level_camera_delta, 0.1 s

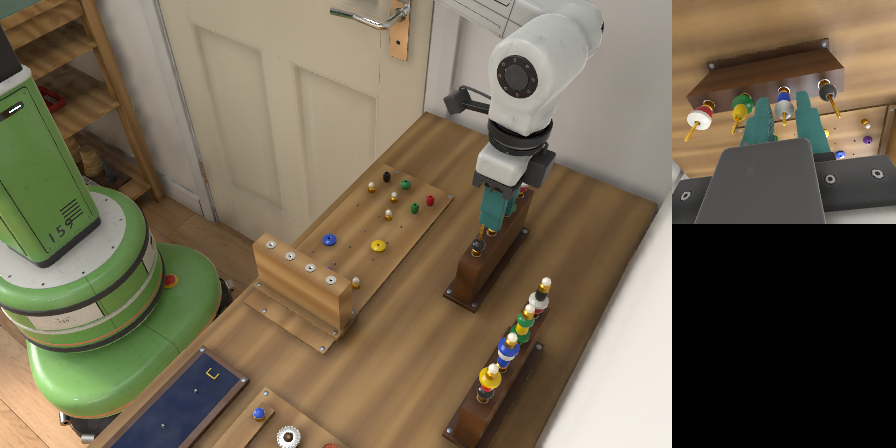R 194 559 515, 0 100 0, -60 0 -80, 24. Base. Camera 688, -2 75 67, 100 3 0

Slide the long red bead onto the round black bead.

R500488501500500500507
